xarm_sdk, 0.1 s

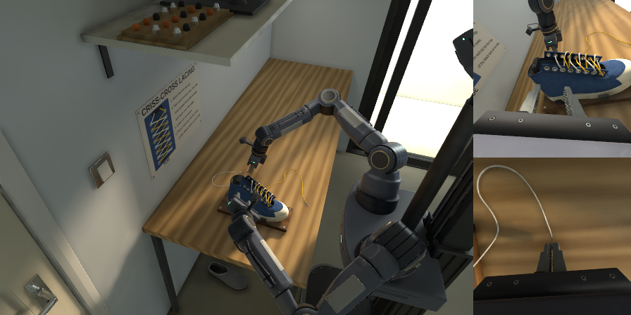R 602 -257 30, 24 -2 -97, -7 -100 0, 3. L 558 54 162, 22 -88 -42, -83 6 -56, 42. Base. Camera 363 818 1047, 21 -73 -65, -96 -28 0
right.set_servo_cartesian([601.6, -256.9, 29.9, -179.9, -14.1, -4.2])
right.set_gripper_position(22)
left.set_servo_cartesian([558.2, 54.2, 162.3, -126.6, -45.7, -137.8])
left.set_gripper_position(322)
base.move(0.0, 0.0, 0.0)

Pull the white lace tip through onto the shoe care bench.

right.set_servo_cartesian([601.7, -256.7, 29.7, -179.9, -14.1, -4.2])
right.set_gripper_position(25)
left.set_servo_cartesian([558.3, 47.8, 157.6, -126.4, -45.7, -138.1])
